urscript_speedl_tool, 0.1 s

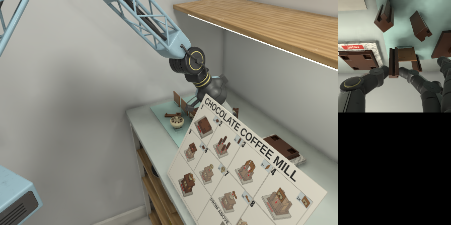R 174 517 800, 52 84 18, -29 -3 96, 16, tips 0 -23 176, 30 98 175, 0 17 178, -30 98 175. Base. Camera 1438, -4 52 85, 100 8 0

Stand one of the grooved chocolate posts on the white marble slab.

speedl(in_tool([-0.144, -0.182, 0.023, 0.03, -0.01, 0.06]), a=5)
rq_move(253)
set_thumb([0.000, 0.000, 0.000])
set_index([0.000, 0.000, 0.000])
set_middle([0.000, 0.000, 0.000])
set_ring([0.000, 0.000, 0.000])
set_base([0.000, 0.000, 0.00])
